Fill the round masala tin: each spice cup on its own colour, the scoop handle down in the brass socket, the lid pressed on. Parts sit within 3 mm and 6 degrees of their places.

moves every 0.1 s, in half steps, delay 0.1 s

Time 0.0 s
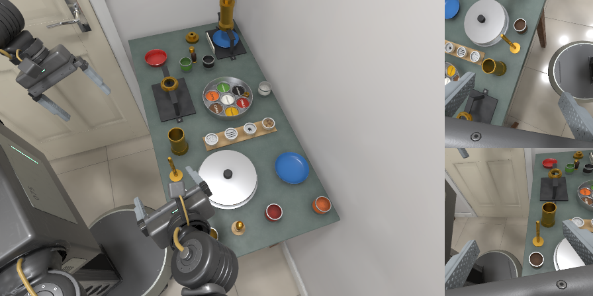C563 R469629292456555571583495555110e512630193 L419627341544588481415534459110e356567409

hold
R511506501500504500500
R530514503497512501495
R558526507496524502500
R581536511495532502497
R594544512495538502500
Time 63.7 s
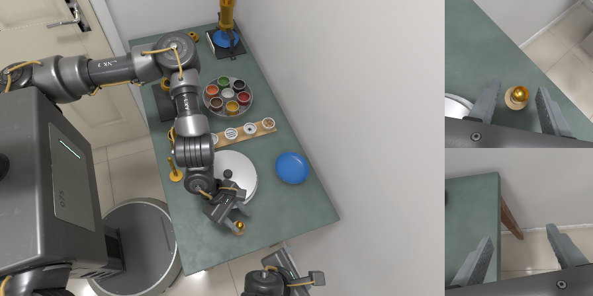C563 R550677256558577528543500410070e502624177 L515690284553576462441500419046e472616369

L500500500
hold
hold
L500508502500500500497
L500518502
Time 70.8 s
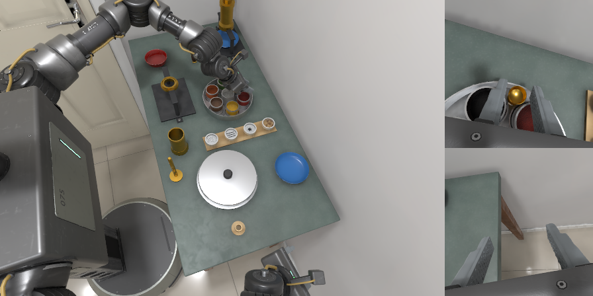C563 R550677256558577528543500410070e502624177 L527695415560576526539500408031e436620429

L493464466500518500500
L486474435500528502505
L481482406500532502500
L475488389500530502503
L474492382500530500500
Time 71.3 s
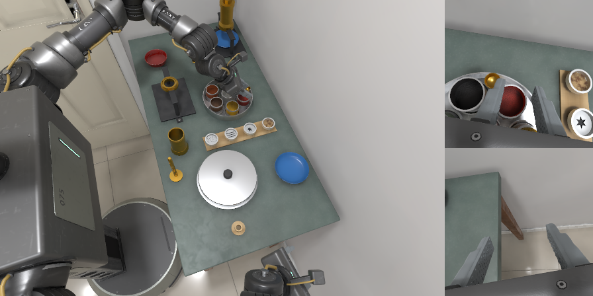C563 R550677256558577528543500410070e502623177 L524689402563576514521501402039e435615429

L475494380500532500503
L472496382500534502500e524492479
L473496380500536502500e528488474
L472496382500536502500e529488472
L472496382500536502505e531494471
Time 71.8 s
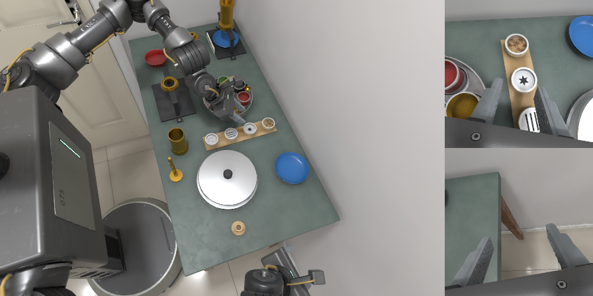C563 R550677256558577528543500410070e502623177 L518687374564576497494501400042e440613425

L471496380500536502500e536492463
L471494380500534502500
L470496384500530502500
L470496382498528502505
L470500384500530502500
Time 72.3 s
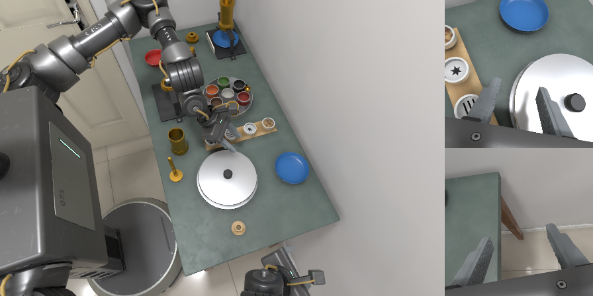C563 R550677256558577528543500410070e502624177 L512686345560577480467501406052e449611416

L473504390500530502500
L477510415500528502500
L485514441498524502500
L492510472498516500500
hold
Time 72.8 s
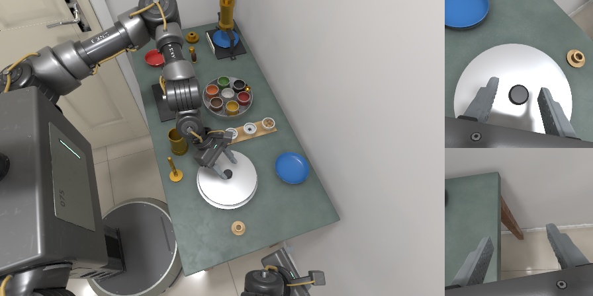C563 R550677256558577528543500410070e502624177 L507688324553578466447500416052e458613405

L498500500
Le500494498
hold
hold
hold
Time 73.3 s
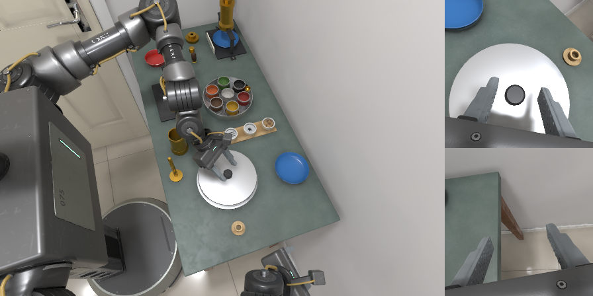C563 R550677256558577528543500410070e502624177 L506688323553578465445500416052e458613405

L500510502
L500522502
L500532500
L502532500502500500497
L500530500
L500524500
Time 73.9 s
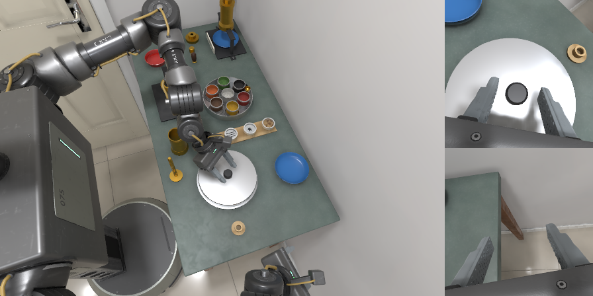C563 R550677256558577528543500410070e502624177 L506693323552578466445500416052e458618405

L500514500
L500506500
hold
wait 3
L500500502500500500468
hold
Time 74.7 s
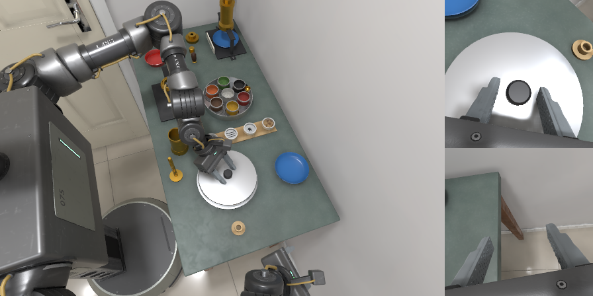C563 R550677256558577528543500410070e502624177 L506697323552578466445500416049e459621405

hold
hold
hold
hold
L500486500500498500500
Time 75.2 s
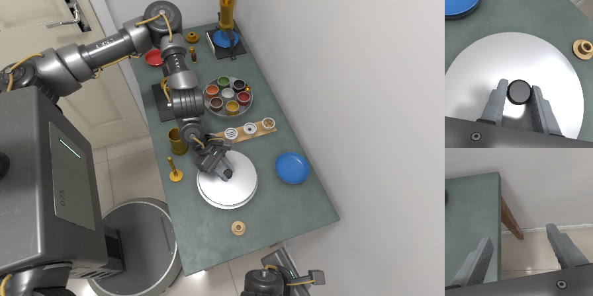C563 R550677256558577528543500410070e502624177 L506697324552578466445500416029e459621405

L500464502500492500500
L501436516498482500500
L502416539500470500500e489412494
L503418571500462500500e474410510
L504438600500460498500e461430530
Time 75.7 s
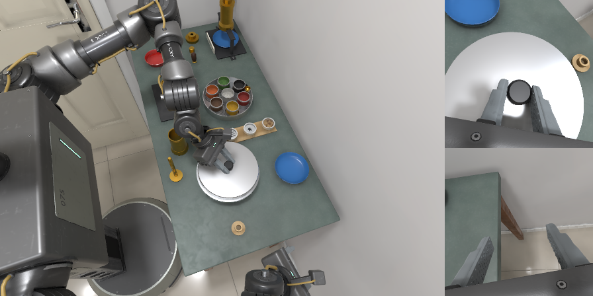C563 R550677256558577528543500410070e502624177 L507687327556578471455500411029e458611404

L503466622500462500500
L503484630500466500500
L503496634500466500500
L503498630500466500500
L503498630500466500500e442500556
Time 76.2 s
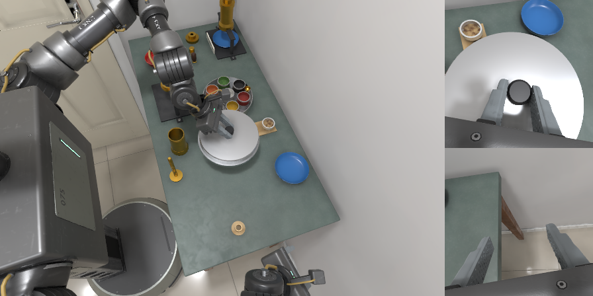C563 R550677256558577528544500410070e502624177 L507679354562578489483500401029e446602416

L501496630502468500500e441498551
L499498630502468500500e441504549
L501498632500470498500e440508547
L501500630500472498500e440512545
L502502628500474498500
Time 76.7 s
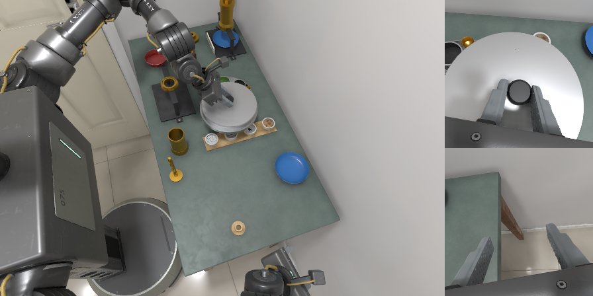C563 R550677256558577528543500410070e502624177 L508678389562578508513500401029e432604429

L499508609500474500500
L499514583500474500500
L498514548502480500500
L501508520
hold
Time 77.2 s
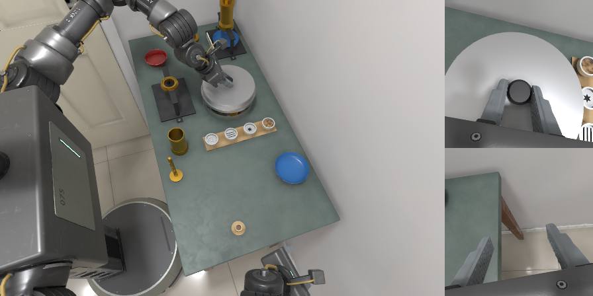C563 R550677256558577528543500410070e502624177 L508681410559578520532500405029e423607435

hold
L498496500
L498500500
L498516500
L498532498
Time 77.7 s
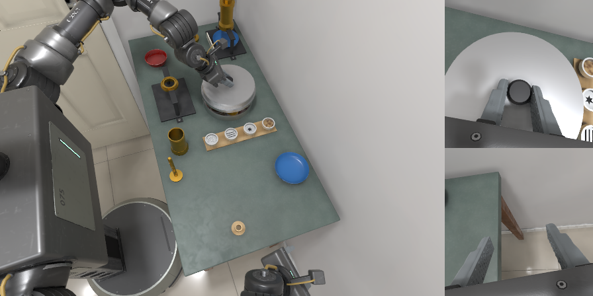C563 R550677256558577528543500410070e502624177 L508681410559578520532500405029e423608435

L498540500
L498538500
L498530500
L498524500
L500520498e504506499
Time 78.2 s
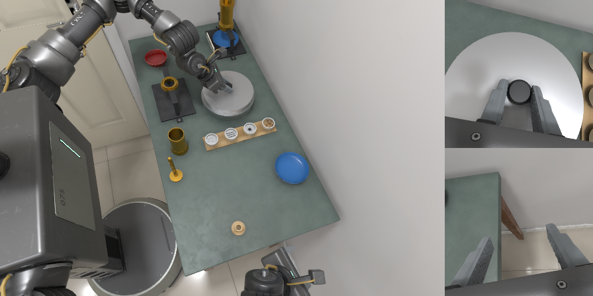C563 R550677256558577528543500410070e502624177 L507690410559578520532500405029e424613436

L500520500
L498526500
L498532500
L498532500
hold
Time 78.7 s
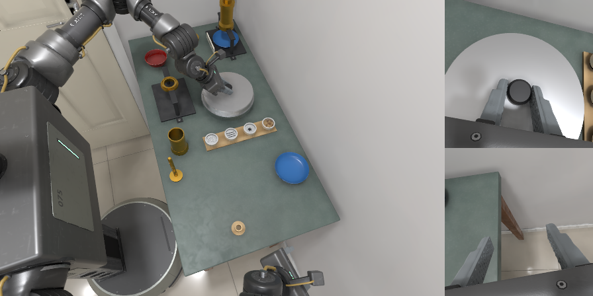C563 R550677256558576528544500410070e502623177 L507691410562576521532500405030e424614436

L498518500
L498506500
L498494500
L500486500
L500484500
hold
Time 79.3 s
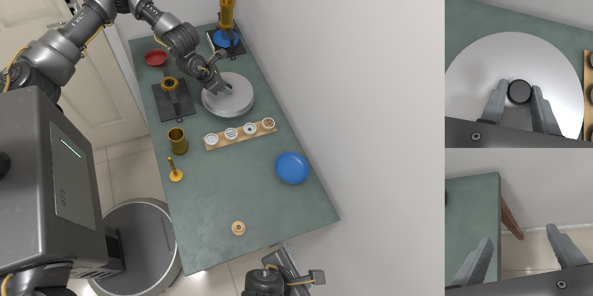C563 R550677256558577528543500410070e502624177 L507691410559578520531500405029e424614436

hold
hold
hold
hold
L496494497
L496498497500500498517
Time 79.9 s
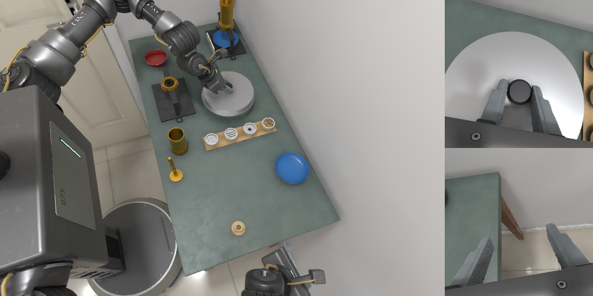C563 R550677256558577528543500410070e502623177 L508691410559578520532500405029e425613436

hold
L496498497
hold
L500504502500500502503
L500486502
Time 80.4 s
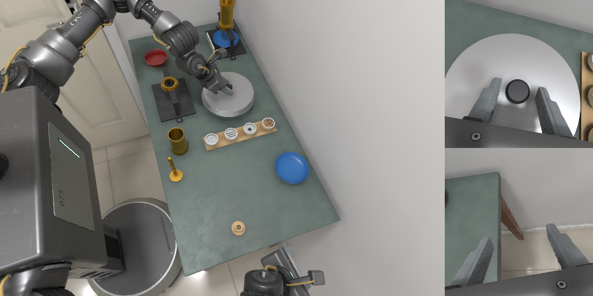C563 R550677256558577528543500410070e502623177 L507690410560578520532500405046e424613436

L496466499500500500506
L479444493
L462436486500500500507
L442432481e469444501
L431436477500498500506e465444502
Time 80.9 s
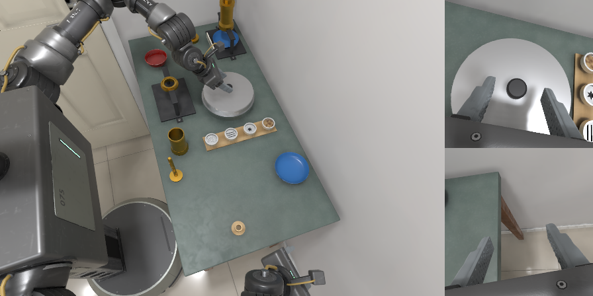C563 R550677256558577528543500410070e502623177 L505683409560578520532500405061e422608436

L425438478
L431444479
L446456483
L463470488
L481486493
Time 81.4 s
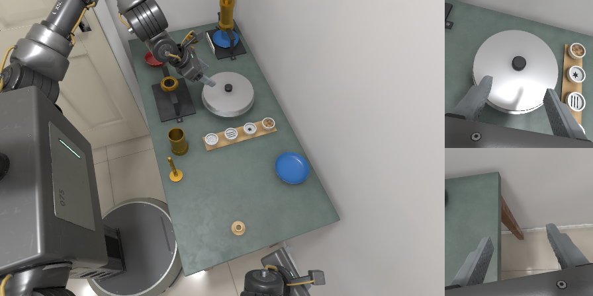C563 R550677256558577528543500410070e502624177 L489667404560577520532500405068e414596437

L492496497500500502503
hold
hold
hold
hold
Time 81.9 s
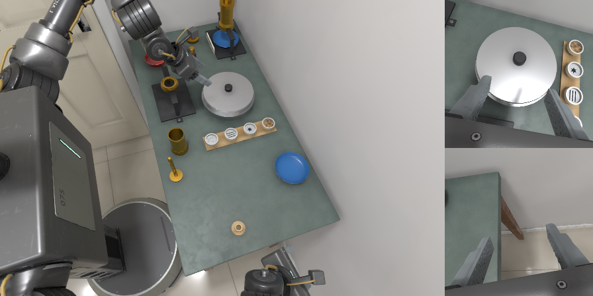C563 R550677256558577528543500410070e502624177 L486666403559578520532500405071e413595436

hold
hold
hold
hold
hold
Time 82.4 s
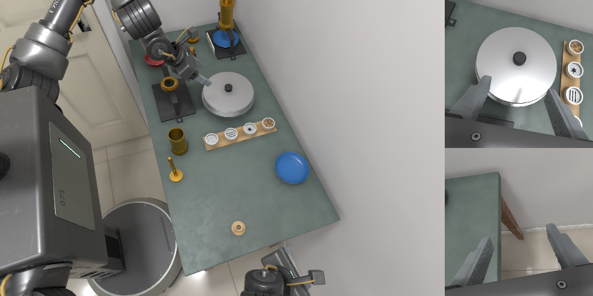C563 R550677256558577528543500410070e502624177 L486666403559578520532500405071e413595436

hold
hold
hold
hold
hold
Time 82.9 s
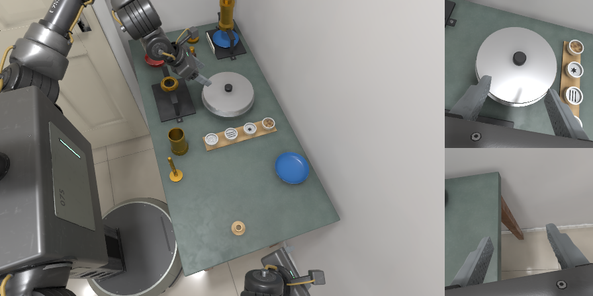C563 R550677256558577528543500410070e502624177 L486666403559578520532500405071e413595436

done
